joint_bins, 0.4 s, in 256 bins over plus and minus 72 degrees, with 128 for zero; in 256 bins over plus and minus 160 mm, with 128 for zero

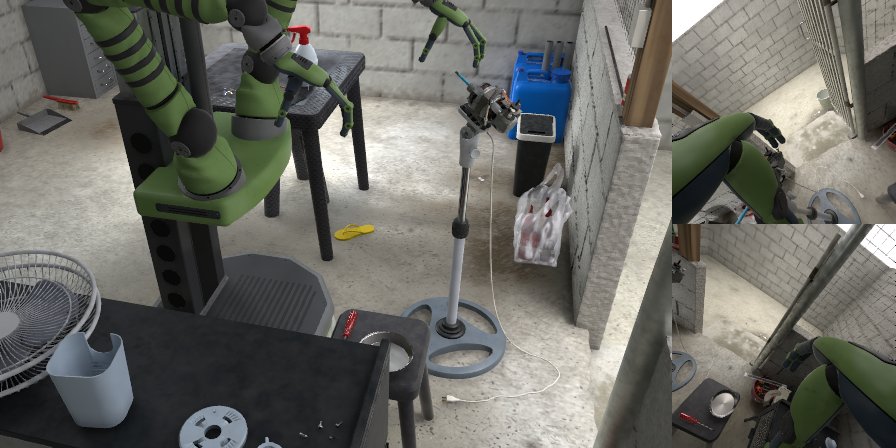R joints 9 -23 0 118 -14 46 -9, 419 -390 1163, 0 0 -100, 100 0 0, 118, tips 15 -28 141, 23 110 144, 6 110 144. L joints -26 17 -1 95 -42 47 42, 634 111 1135, 0 0 -100, -100 0 0, 118, tips 15 27 141, 23 -110 144, 6 -110 144. Torso joints 404. Camera 788 -1491 1712, -23 79 -56, 96 26 -3

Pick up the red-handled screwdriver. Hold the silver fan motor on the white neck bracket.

128 128 128 128 128 128 128 255 128 128 128 128 128 128 128 128 128 128 128 130 122 131 134 124 255 128 128 128 128 128 128 128 128 128 108
